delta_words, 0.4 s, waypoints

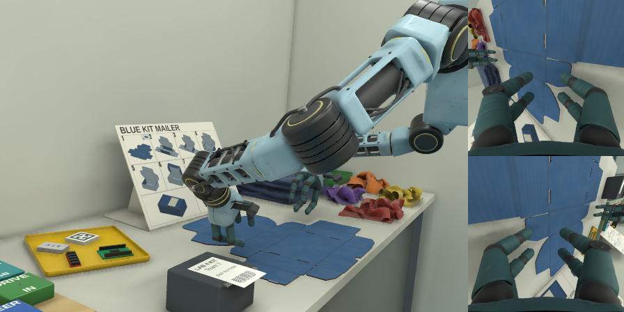R 217 331 1356, -38 70 -60, -37 -71 -60, 40, tips 18 -28 131, 19 28 131, -19 28 131, -19 -28 131. L 33 332 1062, 38 71 59, -38 71 -60, 39, tips 18 28 131, 19 -27 131, -19 -28 131, -19 27 131. Base. Camera 392, 1 15 99, 100 -6 0

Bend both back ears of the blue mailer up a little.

R left 4 down 32 near 8 open 1t500500500i500500500m500500500r500500500 L right 2 down 32 near 3 tipaway 0 open 1t500500500i500500500m500500500r500500500 B500500500
